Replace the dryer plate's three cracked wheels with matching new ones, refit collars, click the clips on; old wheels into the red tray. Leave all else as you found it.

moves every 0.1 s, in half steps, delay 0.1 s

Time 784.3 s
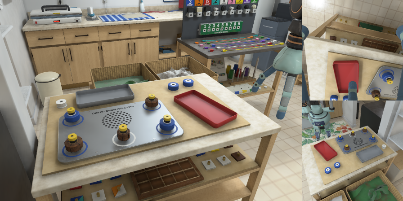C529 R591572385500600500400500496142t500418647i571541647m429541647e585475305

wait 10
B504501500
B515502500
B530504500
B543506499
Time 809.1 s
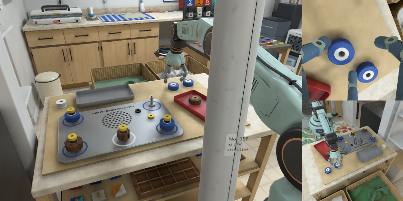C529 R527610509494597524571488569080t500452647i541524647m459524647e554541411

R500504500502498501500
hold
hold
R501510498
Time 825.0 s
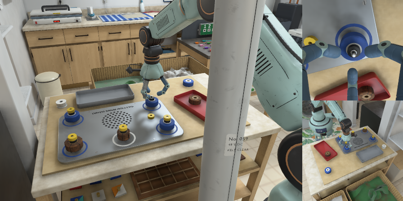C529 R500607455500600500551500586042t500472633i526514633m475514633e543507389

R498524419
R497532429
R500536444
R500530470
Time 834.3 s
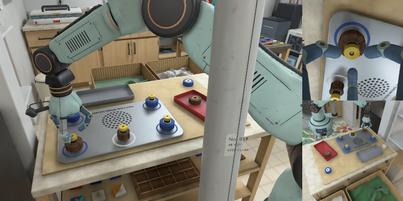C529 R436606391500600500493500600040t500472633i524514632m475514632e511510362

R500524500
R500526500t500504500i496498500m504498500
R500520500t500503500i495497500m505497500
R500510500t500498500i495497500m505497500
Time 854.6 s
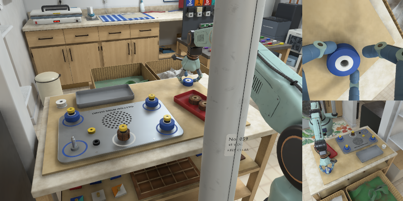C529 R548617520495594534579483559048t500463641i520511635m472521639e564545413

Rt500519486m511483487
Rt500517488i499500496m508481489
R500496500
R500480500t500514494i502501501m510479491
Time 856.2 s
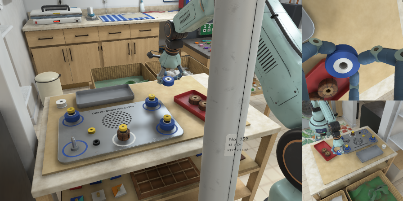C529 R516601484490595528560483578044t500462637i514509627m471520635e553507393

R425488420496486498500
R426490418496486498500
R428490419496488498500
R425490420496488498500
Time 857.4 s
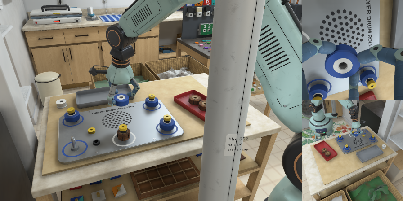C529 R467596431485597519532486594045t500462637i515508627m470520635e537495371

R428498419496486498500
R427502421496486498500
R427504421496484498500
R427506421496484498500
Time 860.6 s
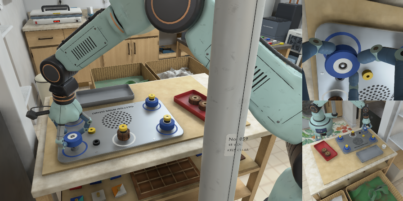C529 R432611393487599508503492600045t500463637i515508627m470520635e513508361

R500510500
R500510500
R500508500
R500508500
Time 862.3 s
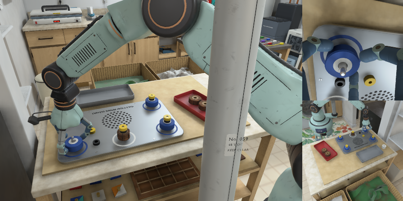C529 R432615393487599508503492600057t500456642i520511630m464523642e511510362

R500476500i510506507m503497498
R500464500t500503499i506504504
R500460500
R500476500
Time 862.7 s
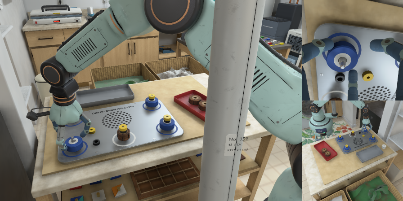C529 R432610393487599508503492600067t500458645i535520644m464522644e513508361

hold
R500500500
hold
Rt500503496i495497493m505496493
Rt500509492i490494488m510493488
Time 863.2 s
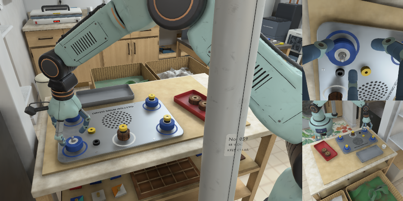C529 R432607393487599508503492600067t500459644i536520644m464521644e514507361

R500498500t500511489i490495490m510494490
R500500500t500510493i496498495m503498495
R502500501501500498500t500505496i498499498m503499498
R516496504498498495500t500502500m501500499
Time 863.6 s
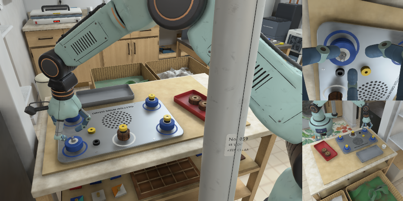C529 R432607393487599508503492600043t500471633i526515633m474515633e514507361

R532492507496494494500t500497504i494497498m506497498
R558506512493492491500t500493504i498499500m502499500
R576524515493490486500t500503497m500500501
R574536514493490486500t500504496m499500501
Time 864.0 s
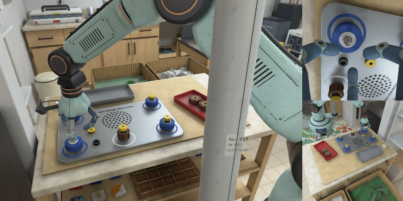C529 R442608394493600504498496600040t500468637i523513632m477513632e517505362

R559540510492492488500
R532532507495494491500
R510522502
R502512501
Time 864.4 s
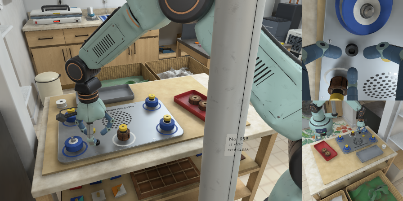C529 R453615396500600500492500600038t500473633i523513632m476513632e519505366

hold
hold
R500512500t500505500i496498500m504498500
R499524502
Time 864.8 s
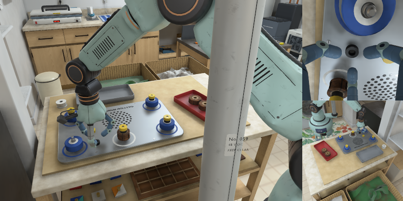C529 R453616397500600500492500600038t500473633i523513632m477513632e519506366

R499526502t500504500i496498500m504498500
R498520499t500503500i496497500m504498500
Rt500503500i496497500m504498500
R500502500t500503500i496497500m504498500
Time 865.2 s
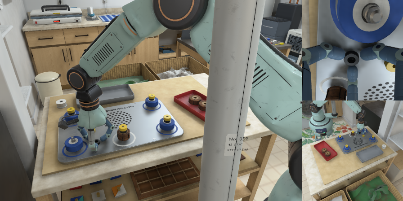C529 R453621397500600500493500600027t500479633i518511632m482511632e517508367

Rt500504500i496498500m504498500
Rt500504500i496498500m504498500
Rt500500499i499500499m501499499
Rt500501498i496498497m503498497
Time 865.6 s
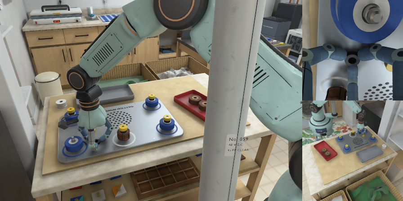C529 R453621397500600500492500600020t500481633i515509633m485509633e517508367

Rt500503497i493496496m506496496
R500498500t500505497i493496496m507496496
R500486500
R498470499
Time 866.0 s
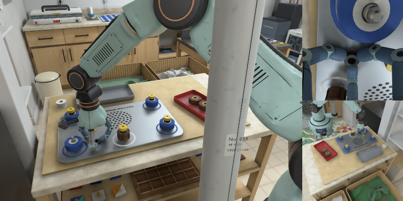C529 R453621397500600500492500600019t500481632i514508632m485508632e517508367

R487454495t500504498
R472444490
R452440484
R436446477
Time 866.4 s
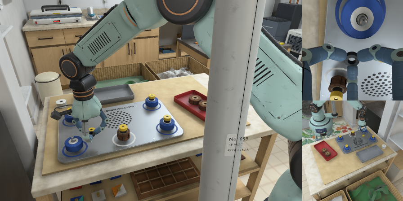C529 R448610395500600500493500600019t500481632i514508632m485508632e518505365

R438472476
R450496481
R472512490
R490516498
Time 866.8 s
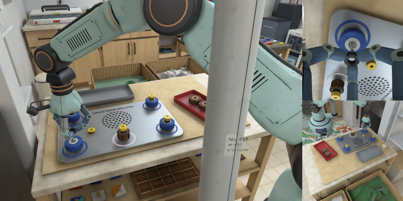C529 R436605390501600500492500600019t500481632i514508632m485508632e512509362

R500510500
R502504501
hold
hold
hold
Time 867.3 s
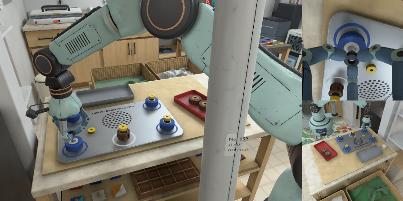C529 R436607391500600500493500600019t500481632i514508632m485508632e511511362

R500502500
R500506500
R500508500
R500510500
R500510500
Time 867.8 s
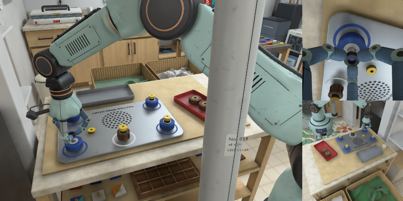C529 R436608390500600500493500600019t500481632i514508632m485508632e511511362

R500510500
R500510500
R500510500
R500510500
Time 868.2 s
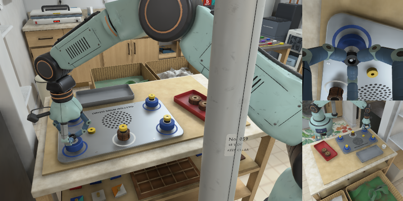C529 R436611390500600500493500600019t500481632i514508632m485508632e510512362

R500512500
R500512500
R500510500i495496496m505497497
R500506500
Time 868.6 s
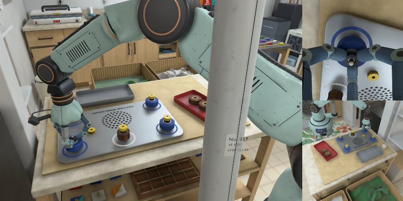C529 R436613390500600500493500600019t500481632i514508632m485508632e509513363

hold
hold
Rt500502499i497498498m503498498
R500500500t500499500i499500500m501500500
Rt500498500i502501500m498501500
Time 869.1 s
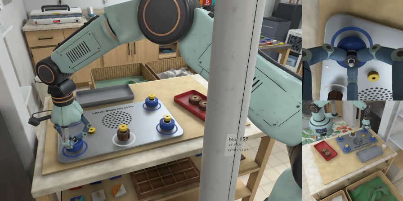C529 R436613390500600500493500600020t500480632i515508632m485508632e509513363

Rt500496500i504502500m496502500
R500500500t500491500i509505500m491505500
R500496500i508506500m492505500
R500476500i505504501
R502458505t500500501m498502501
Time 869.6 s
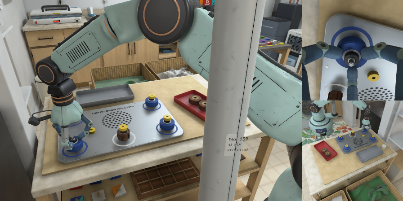C529 R436613390500600500493500600036t500472632i522512632m478512632e509513363

R512466529
R522484555t500501500
R529508571
R531526574
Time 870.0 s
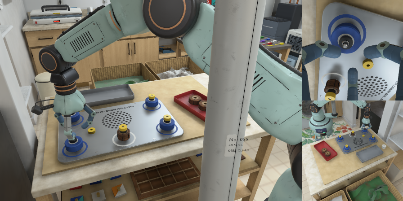C529 R439606397500600500493500600040t500472633i524514633m476514633e512511365

R527536568
R522536555
R513530530
R503518508
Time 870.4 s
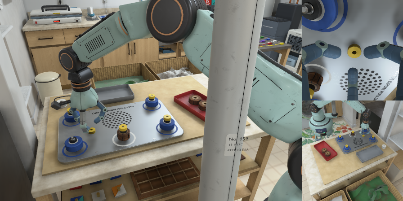C529 R445613411500600500492500600040t500472632i524514633m476514633e514516372

R500510500
hold
hold
hold
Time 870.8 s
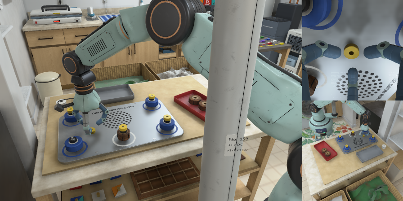C529 R445616412500600500492500600040t500472632i524514633m476514633e513517373

R501512498t500505500i496497500m504497500
R500526500
R500526500t500504500i496498500m505497500
R500518500t500503500i495498500m505497500
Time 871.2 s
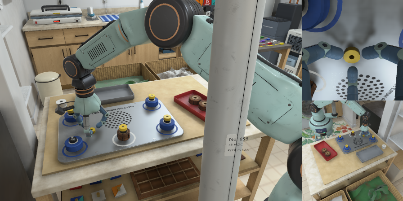C529 R445620412500600500492500600032t500476632i521512633m479512633e513518373

R500510500t500503500i496498500m505497500
Rt500503500i496497500m505497500
Rt500499500i500499500m505497500
Rt500504498i493496496m507496496
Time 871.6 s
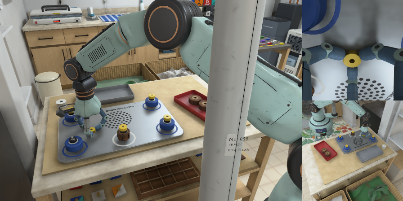C529 R445621412500600500493500600025t500479633i517510633m483509633e512519374

Rt500514490i480489484m519489484
Rt500523483i471484471m527485471
Rt500520486i474486476m524486477
R500498500t500518488i476487479m522487480
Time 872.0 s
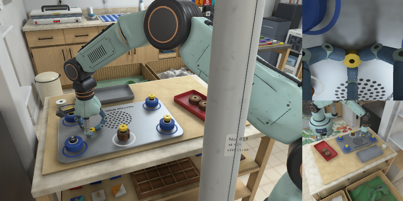C529 R445621412500600500493500600022t500480632i517509632m485509632e512520374

R500486500i476486479
R500470496t500518487i475486478m523486479
R490454476t500519487i475486477m523486478
R480442455t500519486i474485476m524486477
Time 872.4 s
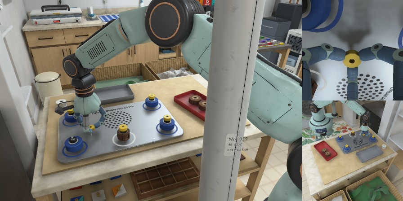C529 R445617411500600500493500600022t500480632i517509632m485509632e513518373

R471440431i474485475
R466444421t500520485i473485474m525485475
R470470427
R478498445t500521484i472484473m526485474
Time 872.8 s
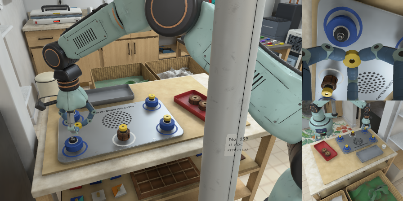C529 R438604396500600500493500600022t500480632i517509632m485509632e513510365

R487512470i472484472m526484473
R494516489t500522483i472483471
R500510500i471483470m527484472
Rm527483471
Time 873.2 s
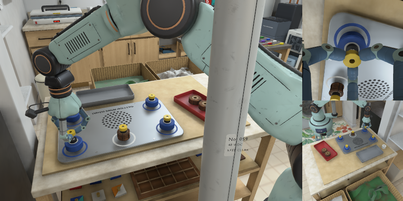C529 R436607390500600500493500600022t500480632i517509632m485509632e511510362

Rt500523482i470483469
Ri470483468m528483470
Rt500523481m528483469
R500506500
R503510499
R503510499
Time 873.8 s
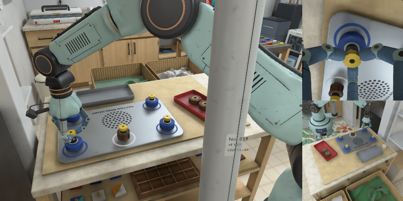C529 R436607390500600500493500600022t500480632i517510632m485509632e511511362

R500510500
R500512500
R500512500
R500514500
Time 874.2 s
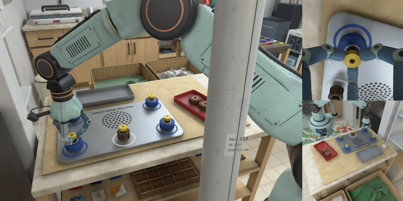C529 R436610390500600500493500600022t500480632i517510632m485509632e510512362

R500516500
R500522500
R500528500
R500534500
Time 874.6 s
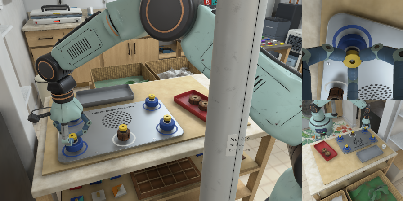C529 R436611390499600500493500600022t500480631i517510632m485509631e510512362

R500538500
R500538500
R500536500
R500526500
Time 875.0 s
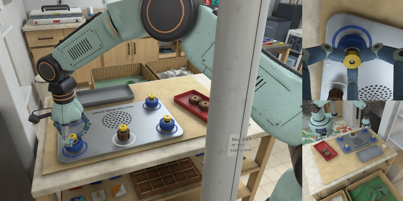C529 R436611390499600500493500600023t500479630i517509631m485509630e510512363

R501516498
R501506498
R500498500
R500496500
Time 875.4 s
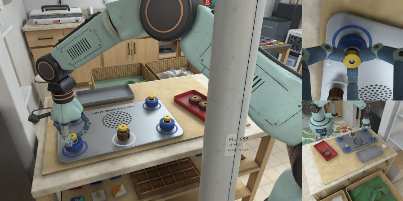C529 R436611390500600500493500600022t500479631i517509631m485509631e510512363

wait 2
R501498498t500513492i482490487m517490487
R501500498t500500499i499500500m501500500
Rt500498500i501501500m498501500
Rt500496500i503502500m496502500
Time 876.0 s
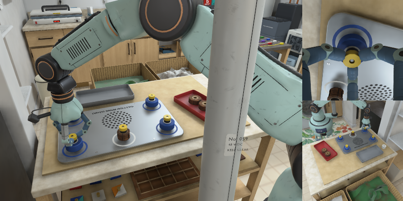C529 R436611390500600500493500600023t500479631i517510632m485509632e510512362

R500502500t500492501i507504500m492504500
R500498500t500494501i508504500m492505500
R500482500t500497501i505503501m495503501
R506466502500502500500i501501501
